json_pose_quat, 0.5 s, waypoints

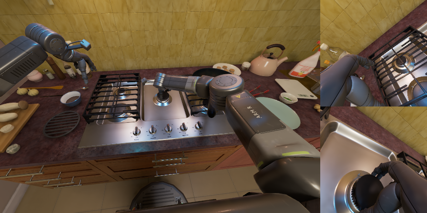R 662 -89 15, 3 -3 -100, 94 -34 4, 79, tips 15 -3 124, 24 91 125, 6 92 125, -10 43 56, -22 42 51. L 611 293 231, 0 0 -100, -100 0 0, 96, tips 15 13 123, 24 -106 124, 6 -106 125, -10 -40 66, -22 -39 59. Base. Head -6 48. Camera 73 -6 556, 66 -7 -75, -10 -99 0
{"right": {"position": [0.662, -0.089, 0.015], "rotation": [0.020, 0.819, 0.573, 0.004], "gripper": 0.079, "thumb": [0.015, -0.003, 0.124], "index": [0.024, 0.091, 0.125], "middle": [0.006, 0.092, 0.125], "ring": [-0.010, 0.043, 0.056], "little": [-0.022, 0.042, 0.051]}, "left": {"position": [0.611, 0.293, 0.231], "rotation": [0.001, 0.706, -0.708, -0.001], "gripper": 0.096, "thumb": [0.015, 0.013, 0.123], "index": [0.024, -0.106, 0.124], "middle": [0.006, -0.106, 0.125], "ring": [-0.010, -0.040, 0.066], "little": [-0.022, -0.039, 0.059]}, "base": [0.000, 0.000, 0.000], "head": [-0.104, 0.838]}

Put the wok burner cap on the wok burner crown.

{"right": {"position": [0.662, -0.087, 0.005], "rotation": [0.017, 0.819, 0.573, 0.006], "gripper": 0.065, "thumb": [0.015, 0.013, 0.126], "index": [0.023, 0.083, 0.125], "middle": [0.006, 0.085, 0.125], "little": [-0.021, 0.042, 0.051]}, "left": {"index": [0.024, -0.106, 0.125], "ring": [-0.010, -0.041, 0.066], "little": [-0.021, -0.039, 0.059]}}
